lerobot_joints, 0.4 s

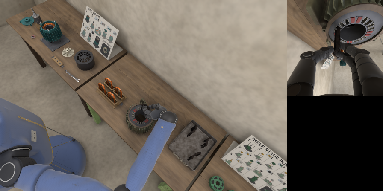R joints 107 43 -102 81 -62 48 -46, 874 -171 192, -10 69 -72, -99 -15 0, 7, tips 0 -15 176, 15 15 178, -15 15 178. Torso joints 482. Base. Camera 515 -570 1360, 28 38 -88, 88 -46 8
{"j1.pos": 106.8, "j2.pos": 43.0, "j3.pos": -102.1, "j4.pos": 81.2, "j5.pos": -61.7, "j6.pos": 48.3, "j7.pos": -46.1, "grip.pos": 5, "thumb_x.pos": 0.0, "thumb_y.pos": -15.2, "thumb_z.pos": 175.8, "index_x.pos": 15.2, "index_y.pos": 14.9, "index_z.pos": 177.6, "middle_x.pos": -15.2, "middle_y.pos": 14.7, "middle_z.pos": 177.9, "t1.pos": 482.2, "forward.pos": 0.0, "left.pos": 0.0, "turn_left.pos": 0.0}

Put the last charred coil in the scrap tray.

{"j1.pos": 111.7, "j2.pos": 42.7, "j3.pos": -102.2, "j4.pos": 79.6, "j5.pos": -65.0, "j6.pos": 50.9, "j7.pos": -44.8, "grip.pos": 0, "thumb_x.pos": 0.0, "thumb_y.pos": 3.3, "thumb_z.pos": 167.2, "index_x.pos": 15.2, "index_y.pos": 0.4, "index_z.pos": 171.7, "middle_x.pos": -15.2, "middle_y.pos": -1.1, "middle_z.pos": 171.8, "t1.pos": 482.5, "forward.pos": -0.1, "left.pos": 0.1, "turn_left.pos": 0.0}
